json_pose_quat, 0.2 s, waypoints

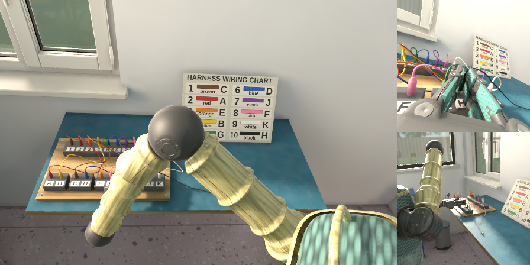R 705 -183 86, 34 -94 1, -94 -34 -1, 11. Base. Camera 203 246 931, 37 -62 -69, -81 -58 10
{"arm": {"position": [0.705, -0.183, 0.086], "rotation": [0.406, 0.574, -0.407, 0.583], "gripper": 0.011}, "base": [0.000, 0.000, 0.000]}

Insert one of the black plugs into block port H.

{"arm": {"position": [0.705, -0.183, 0.081], "rotation": [0.407, 0.574, -0.407, 0.583], "gripper": 0.001}}
